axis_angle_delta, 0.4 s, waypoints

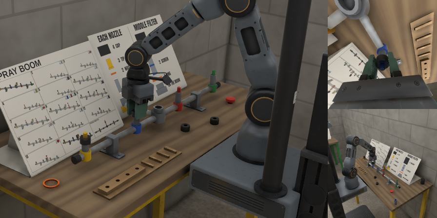R 413 150 98, 0 0 -100, -97 26 0, 29. Base. Camera -529 1365 798, 52 -75 -41, -81 -59 5

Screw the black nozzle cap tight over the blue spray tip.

position: 0.0 0.0 0.1; rotation: 0.00 0.00 -1.00 36.3; gripper: 0.0
base: 0.0 0.0 0.0
